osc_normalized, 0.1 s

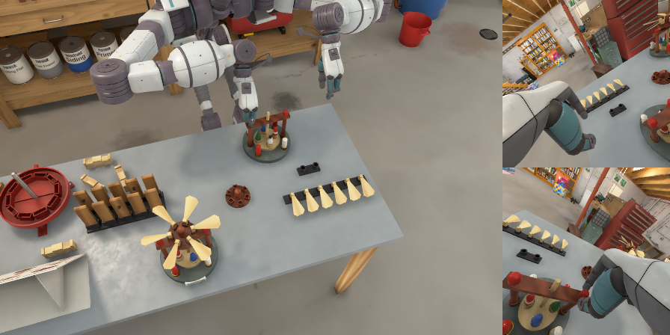R 603 -85 185, 3 -1 -100, 93 -36 4, 8, tips 22 36 153, 24 74 155, 9 56 78. L 658 197 273, 5 -2 -100, -99 13 -5, 22, tips 21 -28 153, 22 -87 155, 9 -54 93. Base. Camera 1475 -479 1299, -50 23 -83, 42 91 0

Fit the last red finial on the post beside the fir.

[-0.002, 0.001, 0.023, 0.000, 0.000, 0.000, 0.83, -0.001, -0.010, 0.000, -0.003, 0.009, 0.000, 0.000, 0.000, 0.000, 0.000, 0.000, 0.000, 0.000, 0.000, 0.000, 0.62, 0.000, 0.000, 0.000, 0.000, 0.000, 0.000, 0.000, 0.000, 0.000, 0.000, 0.000, 0.000]
